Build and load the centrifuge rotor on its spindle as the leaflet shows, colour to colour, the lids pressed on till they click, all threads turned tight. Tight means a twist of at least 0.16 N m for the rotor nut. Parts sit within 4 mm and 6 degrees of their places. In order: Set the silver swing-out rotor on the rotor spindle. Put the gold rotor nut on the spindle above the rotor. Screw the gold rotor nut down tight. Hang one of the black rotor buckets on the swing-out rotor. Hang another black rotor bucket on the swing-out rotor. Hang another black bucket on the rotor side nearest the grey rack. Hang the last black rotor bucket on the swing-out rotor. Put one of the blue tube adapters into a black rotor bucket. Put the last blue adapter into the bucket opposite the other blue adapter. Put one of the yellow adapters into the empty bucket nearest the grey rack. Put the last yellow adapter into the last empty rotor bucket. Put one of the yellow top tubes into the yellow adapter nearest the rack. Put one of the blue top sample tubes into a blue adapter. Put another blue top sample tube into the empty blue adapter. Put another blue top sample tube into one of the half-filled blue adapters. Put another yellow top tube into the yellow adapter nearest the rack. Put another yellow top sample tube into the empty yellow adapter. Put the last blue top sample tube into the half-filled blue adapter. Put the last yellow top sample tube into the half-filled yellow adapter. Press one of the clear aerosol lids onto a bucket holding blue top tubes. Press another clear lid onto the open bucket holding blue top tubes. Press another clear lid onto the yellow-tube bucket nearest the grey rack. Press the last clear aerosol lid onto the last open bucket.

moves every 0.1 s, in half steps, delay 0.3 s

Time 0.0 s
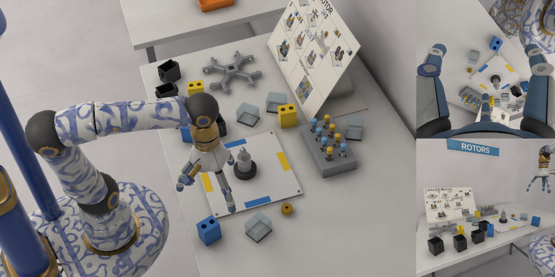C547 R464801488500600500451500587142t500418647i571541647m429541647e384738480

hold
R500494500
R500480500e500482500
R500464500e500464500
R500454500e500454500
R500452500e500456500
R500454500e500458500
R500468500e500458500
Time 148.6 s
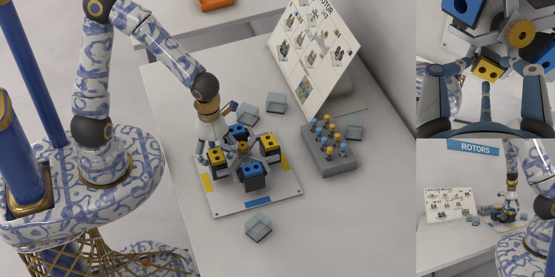C547 R462837546501600499526499404062t500461646i534519646m466520646e403730581

R503462500t500507500i493496500m507496500
R510460502500502500500t500511500i490494500m510494500
R525470501500506500500t500511500i490494500m510494500
R557482502500514497500t500511500i490494500m510494500
R585492502502520496500t500500501i499499500m501499500
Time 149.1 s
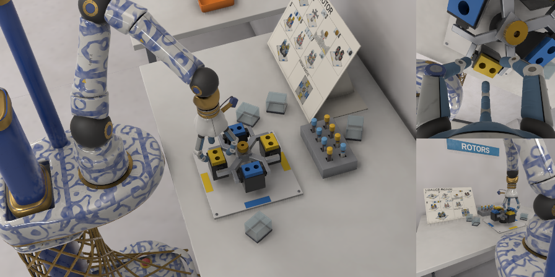C547 R463832546501600499526499403055t500464646i531518646m469518646e400729580

R607500503503524494500t500504499i494497498m506496498
R619504503503526494500t500503500i497498500m503498500
R622504503504528493500
R623506505505528490500t500503501i498499501e588560505
R623506505505528490500t500502500i497498499m503498499e584564498
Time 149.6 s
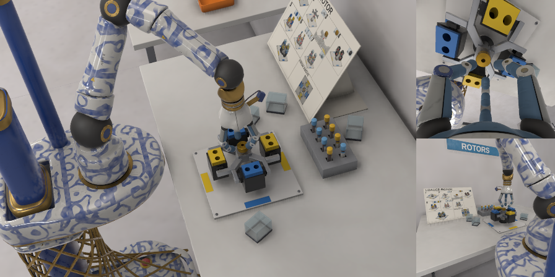C547 R486829547503600500508500400031t500476646i520511646m480511646e418738584

R623506505505528490500t500507497i491495496m509495496e581566487
R624508503506528492500t500502499i498499499m502499499
R622510503506528492500t500499501i502501502m498501502
R613516503506526492500
R599524503506522492500
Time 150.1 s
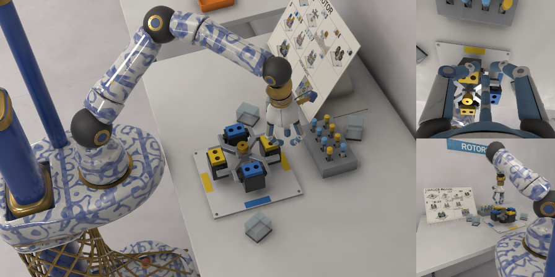C547 R519831548509600502482504402017t500482645i514508644m486508644e441756582

R569530503504516493500i501501500m499501500
R538530500503508494500
R516518502
hold
R500500500
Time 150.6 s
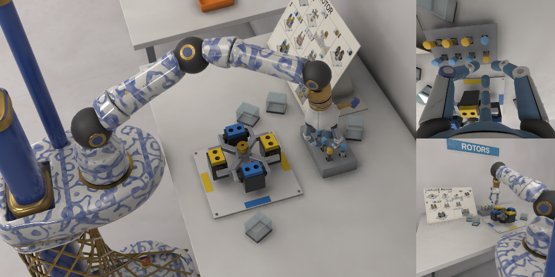C547 R540838549512599504466508406026t500479647i518510647m482510647e455771572

hold
hold
hold
R501516499500502497500t500505500i496498500m504498500
R503532500
R503534500t500505500i496497500m504498500
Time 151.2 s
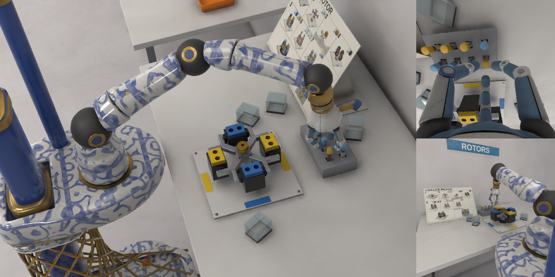C547 R541838549514599504466508406026t500479647i518510647m482510646e455771572

R503526500t500505500i496497500m504497500
R500514500t500504500i496497500m504497500
Rt500503498i496498498m504498498
Rt500506497i492496496m507496496
Rt500508495i489494493m511494493
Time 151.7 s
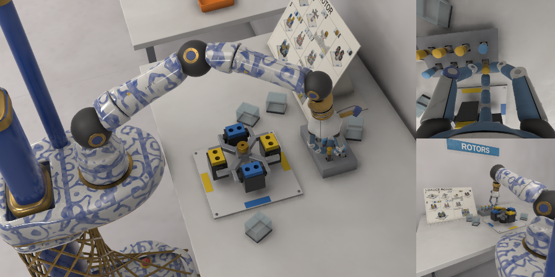C547 R541845549515599504465509407016t500485647i514508647m486508647e456773573

Rt500508496m510494494
hold
Ri491495495
R500500500m510495495
Rt500507497
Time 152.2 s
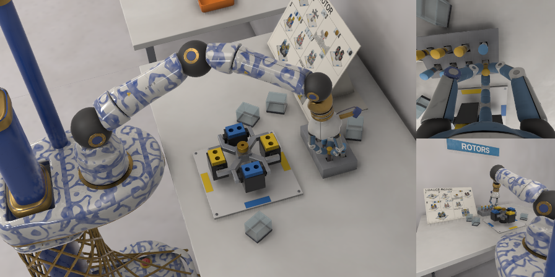C547 R541845549515599504465509407011t500487646i512507646m488507646e456774573

hold
R500496500
R500476500
R500454500e497490497
R499436499
R496432501
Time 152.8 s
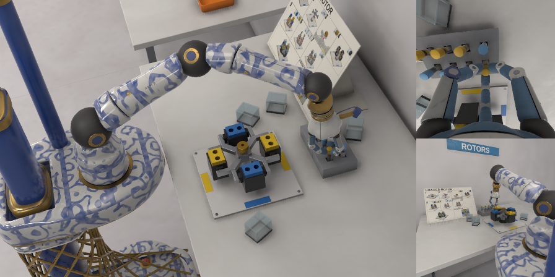C547 R541845549515599504465509407011t500487646i512507646m488507646e456774573

R483442502
R465456503501498501500
R435458504499494501500
R408456505497494503500e432430551
R389456508498492504500e418426550
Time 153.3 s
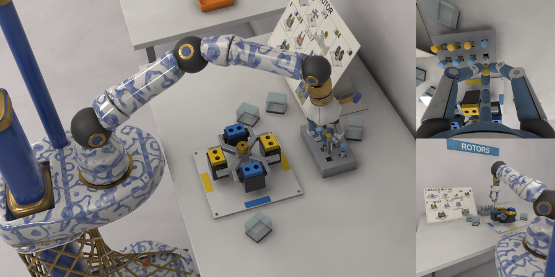C547 R540830549515599504465509407011t500487646i512507646m488507646e453768572

R385458510498492504500
R392464508497492506500
R405472507497494506500
R433490505498496504500
R460504502
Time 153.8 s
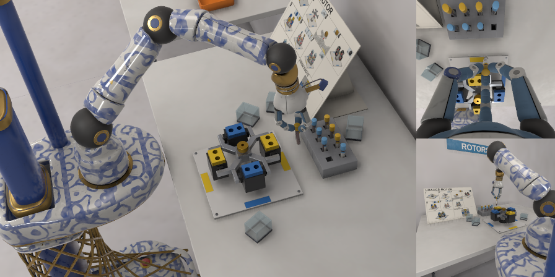C547 R513818551514599504472508404011t500487646i512507646m488507646e429746584

R483508500
hold
hold
Ri491494495m510496495
hold
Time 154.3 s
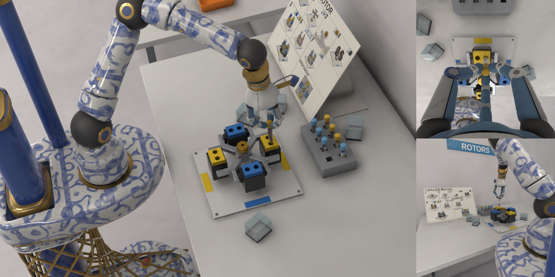C547 R501817552513599503474507404011t500487646i512507646m488507646e421740585

hold
R500502500500500503500
R503506500500500506500
R504508499
R503510497
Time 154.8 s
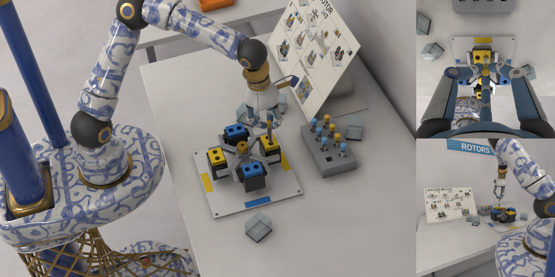C547 R500817552512599503474506404011t500487646i512506646m488507646e421741585

R499510499
R500510500
R501510501
R500512500
R500510500e506506506
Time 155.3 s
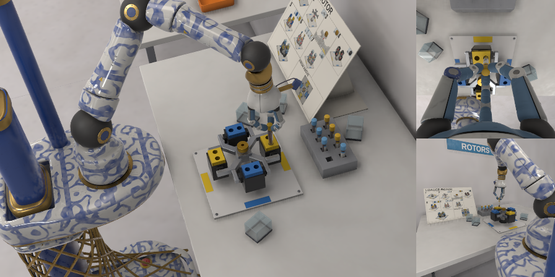C547 R501819552510599503474506404011t500487646i512506646m488507646e423742586

R500510500e506508506
R500510500
R499512499
R499512499
R500510500
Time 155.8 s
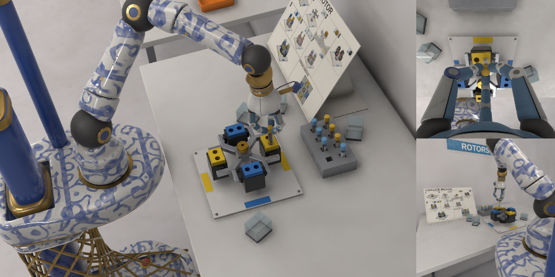C547 R501823552510599503474506404011t500487646i512506646m488507646e424744587

R500510500
R500510500
R500510500
R500510500
R500510500
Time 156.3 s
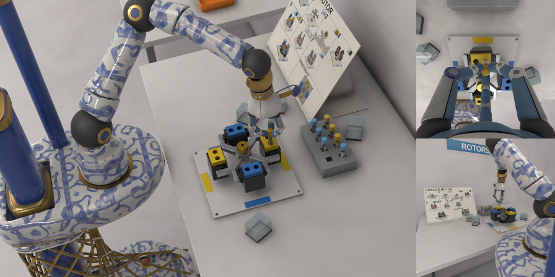C547 R501826552510599503474506404011t500487646i512506646m488507646e425744587

R500510500
R500512500
R500512500
R500510500
R500510500
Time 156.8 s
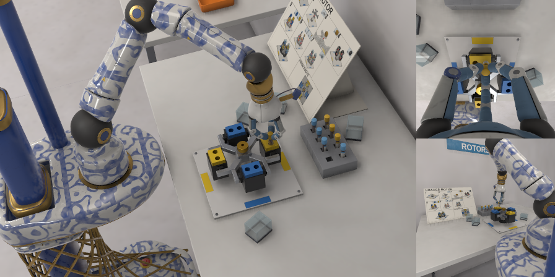C547 R501829552510599503474506404011t500487646i512506646m488507646e426745587

R500508500
hold
hold
Rt500503499i495497498m505497498
Rt500500501i499500500m501500500
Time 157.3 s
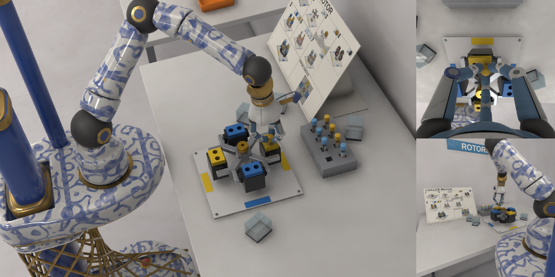C547 R501831552510599503474506404011t500487646i512506646m488507646e427746587

Rt500499500i501500500m499501500
Rt500499500i501501500m499501500
Rt500498499i502501500m498501500
Rt500497500i502501500m497501500
Rt500496500i503502500m496502500
Rt500496500i503502500m497502500
hold
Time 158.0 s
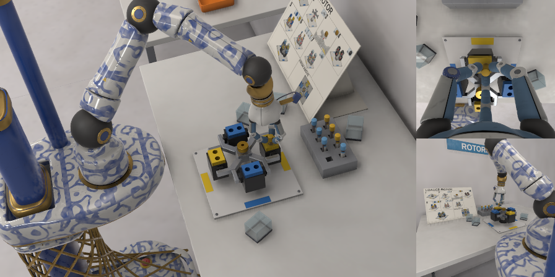C547 R501831552510599503474506404017t500484646i514508646m486508646e427746587

R500496500t500498500m499501500
R497478500i501501500
R497460500
R499454499
R504460499
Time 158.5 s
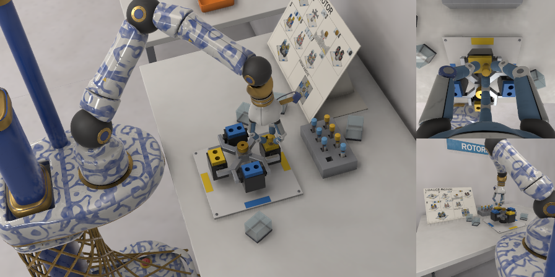C547 R501831552510599503474506404024t500480646i517510646m483510646e427746587

R524478505500502500500
R545496507501504499500
R570514513501506499500e555544500
R590526517502506496500e569558498
R601536520502506496500
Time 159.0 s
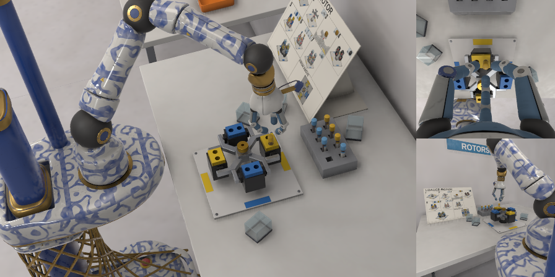C547 R504821552510599503473506404025t500479646i518510646m482510646e425744586

R604540520500506494500
R596548517500506494500
R579552513503506494500
R552546508
R527534505
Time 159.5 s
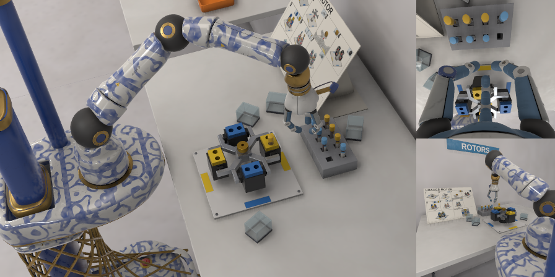C547 R531831557512599502467506406025t500479646i518510646m482510646e446763582

R508518503
R501506501500500497500
hold
hold
hold
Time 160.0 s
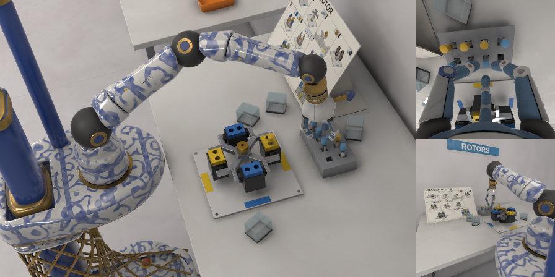C547 R538839559514599504466508406025t500479646i518510646m482510646e452770579

R501514499500500497500t500505500i496498500m503498500
R504530499
R504532502i496498500m503498500
R503526500t500505500i496498500m504498500
R500514500i496498500m504498500
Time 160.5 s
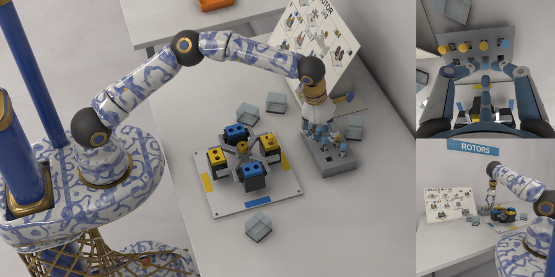C547 R538841559515599504466509406022t500481646i516509646m483510646e451770580

Rm504498500
R500500500t500501499i497498498m502499499
Rt500505497i493496496m506496496
R500502500t500508496i489494494m510494494
Rt500508496
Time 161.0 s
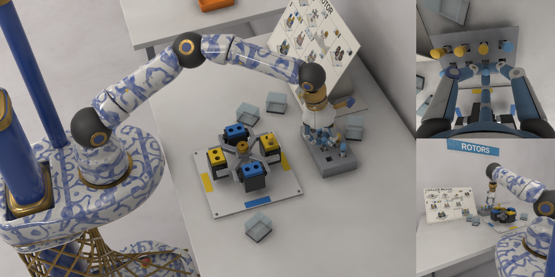C547 R539845559515599504466509406014t500486647i513507647m487508647e452772580

hold
hold
R500476500e499496501
R500450500e494486497
R500432500e492478491
R497428497e492476488
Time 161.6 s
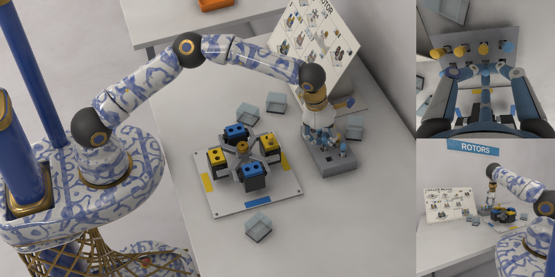C547 R539846559515599504466509406012t500487646i512507646m487507646e452772580

R486440491e486472494
R471456484501502501500e477468502
R443462469e463452513
R416464452500504503500
R398466445500506503500
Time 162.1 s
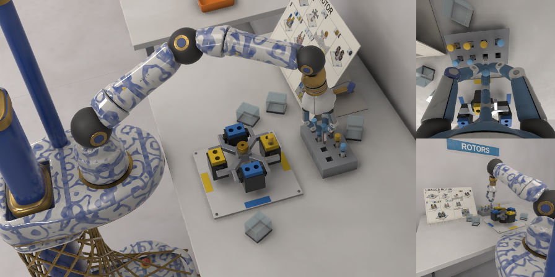C547 R538830558515599503466509406012t500487646i512507646m487507646e450766579

R393470439500506506500
R391470438500504506500
R393470439500504506500e439446497
R398474445498504504500
R411480452497504506500
